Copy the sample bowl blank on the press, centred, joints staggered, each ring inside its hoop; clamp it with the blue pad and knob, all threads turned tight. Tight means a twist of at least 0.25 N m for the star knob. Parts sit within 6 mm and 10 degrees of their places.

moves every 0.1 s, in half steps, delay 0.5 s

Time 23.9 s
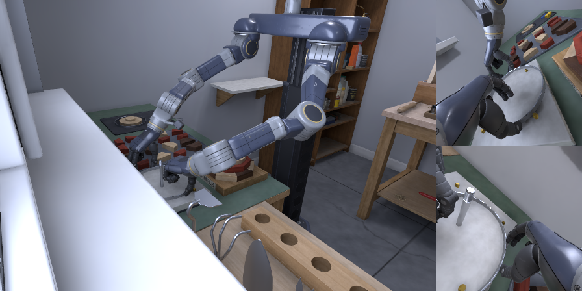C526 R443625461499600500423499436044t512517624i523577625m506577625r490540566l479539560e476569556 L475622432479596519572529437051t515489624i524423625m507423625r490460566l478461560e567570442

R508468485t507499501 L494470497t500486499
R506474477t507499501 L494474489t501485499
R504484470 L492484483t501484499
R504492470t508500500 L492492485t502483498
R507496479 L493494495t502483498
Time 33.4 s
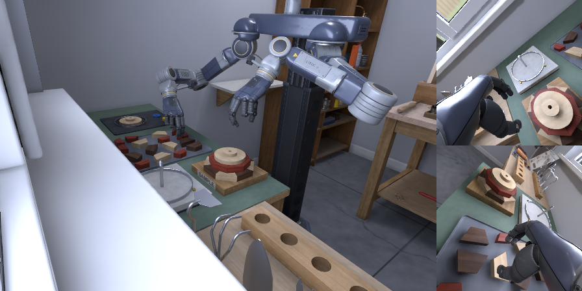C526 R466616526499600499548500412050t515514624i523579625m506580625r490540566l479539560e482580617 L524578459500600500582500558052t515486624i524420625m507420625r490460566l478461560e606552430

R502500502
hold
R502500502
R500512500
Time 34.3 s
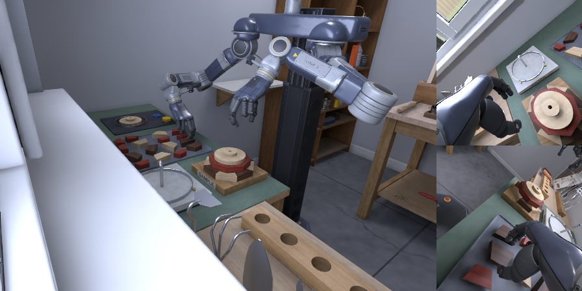C526 R471622534500600500564500423050t515514624i523579625m506580625r490540566l479539560e485582619 L524578459500600500582500558052t515486624i524420625m507420625r490460566l478461560e606552430

hold
Rt500504500i500496500m500496500
Rt500512500i500488500m500488500
R502500500t500512500i500488500
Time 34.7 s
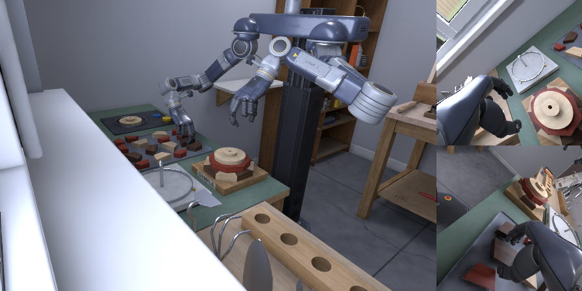C526 R471628533500600500564500424050t515514624i523579625m506580625r490540566l479539560e487584618 L524578459500600500582500558052t515486624i524420625m507420625r490460566l478461560e606552430

Rt500511500i500493500m500490500
Rt501515497i499495499m500496498r500501499l500500499
Rt503532490i498487496m500489495r500500497l500500497
Rt505544481i498480493m499482491l501500497
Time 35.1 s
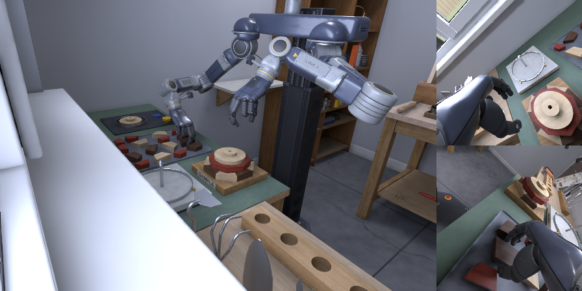C526 R471629534500600500564500424042t515518624i523575625m506575625r490540566l479539560e487584618 L524578459500600500582500558052t515486624i524420625m507420625r490460566l478461560e606552430

Rt505541482i498478493r500500497
Rt505543481i497474492m499476491r500500497l501501498
Ri497474492l501500498
Rm500477491r500500497l500500498
Rt504542481i498475492m500478491r500500497l500500498
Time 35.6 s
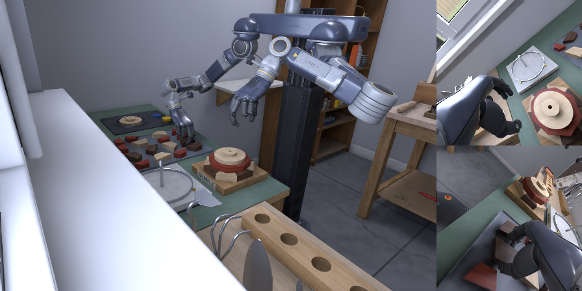C526 R471629533500600500564500424034t515523625i523572626m506572625r490540564l478539558e487584618 L524578459500600500582500558052t515486624i524420625m507420625r490460566l478461560e606552430

Rt504540483i498477493m500480492l500500498
Rt503537485i498479494m499481493r500501497l500501498
R500500500t503536486i498480494m499482493l500501498
Rt503535487i498481494
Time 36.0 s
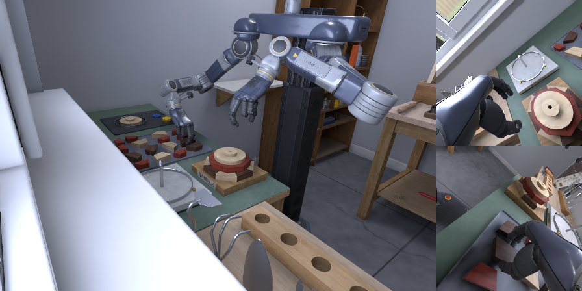C526 R471629533500600500564500424033t515523625i523571625m506571625r490540561l479540555e487584618 L524578459500600500582500558052t515486624i524420625m507420625r490460566l478461560e606552430

Rr500501499l500501499
Ri498480494r500502499l500501499
Rt503537486
R502490502
R502474502
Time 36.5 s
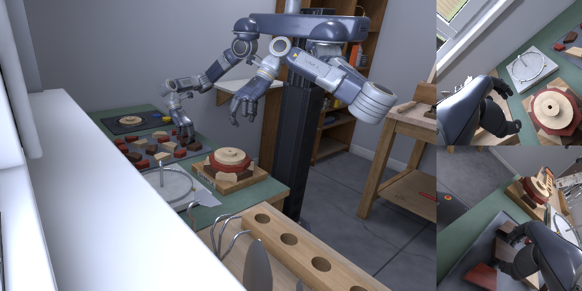C526 R471629533500600500564500424034t515522624i524571625m506571625r490541557l478541552e486584618 L524578459500600500582500558052t515486624i524420625m507420625r490460566l478461560e606552430

R502448500
R502424500e473470504
R502410500e467462503
R502404500e466460499
R504404501e468460497
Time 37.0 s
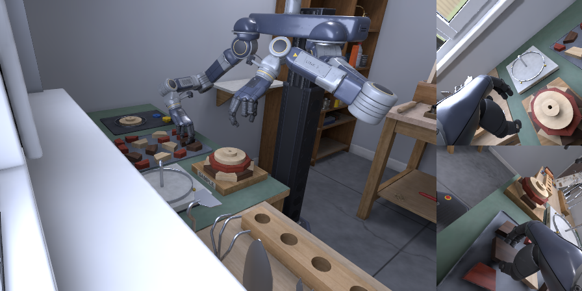C526 R471626533500600500564500423034t515522624i524571625m506571625r490542556l478542551e486583618 L524578459500600500582500558052t515486624i524420625m507420625r490460566l478461560e606552430

R502406502e468458495
R502420502t504536486r499501500e473462494
R502442500e481472495
R502466500
